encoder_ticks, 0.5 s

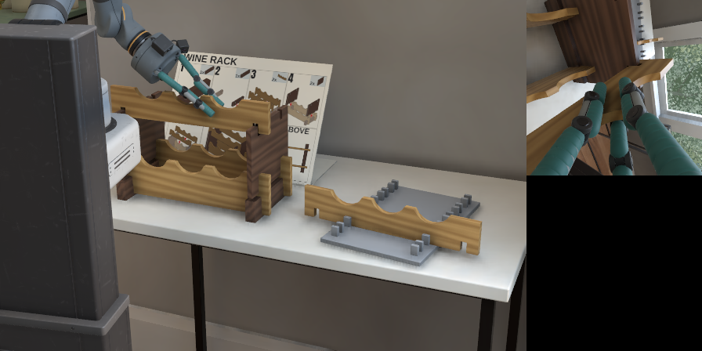R joints -45 44 46 108 137 -73 51, 494 -117 233, -14 -79 -60, 40 -60 69, 20. Torso joints 851. Base. Camera -1254 -669 786, 90 23 -36, 24 -97 -1
1537,2550,2568,3280,3608,1221,2628,20,851,0,0,2048

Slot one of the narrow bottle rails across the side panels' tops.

1539,2550,2590,3278,3593,1236,2644,0,851,0,0,2048
